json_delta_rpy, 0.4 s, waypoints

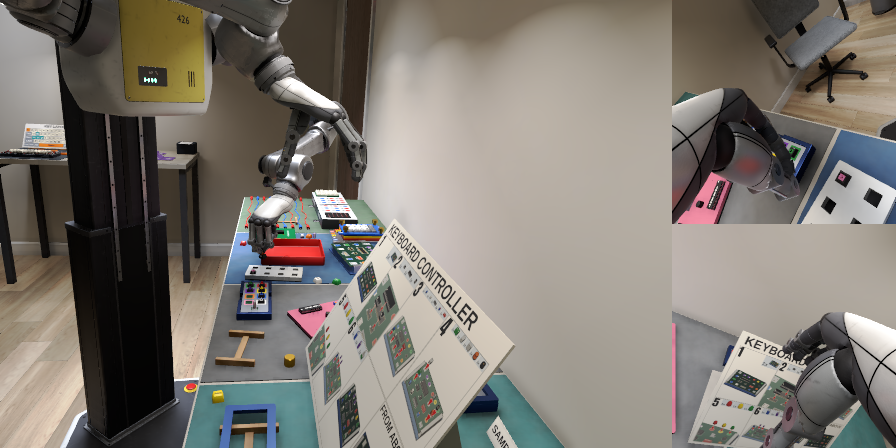R 623 -97 354, 5 2 -100, 91 41 6, 104, tips 9 -10 133, 25 112 135, 7 113 135, -11 113 131. L 319 107 83, 1 -7 -100, -9 99 -7, 0, tips 19 -44 123, 19 -58 124, 7 -48 69, -11 -46 61. Base. Camera 1036 -698 480, -51 81 -28, 84 54 6

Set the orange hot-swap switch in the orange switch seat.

{"right": {"position": {"x": -0.6, "y": -0.9, "z": 0.3}, "rotation": {"roll": 0.1, "pitch": 0.0, "yaw": 0.0}}, "left": {"position": {"x": 39.5, "y": -71.0, "z": -6.5}, "rotation": {"roll": -1.5, "pitch": 0.6, "yaw": -35.3}, "thumb": {"thumb_x": 1.0, "thumb_y": -6.9, "thumb_z": -2.8}, "index": {"index_x": 1.3, "index_y": 7.0, "index_z": -2.9}, "middle": {"middle_x": 0.0, "middle_y": -0.1, "middle_z": -0.1}, "ring": {"ring_x": 0.0, "ring_y": 0.3, "ring_z": 0.4}}}
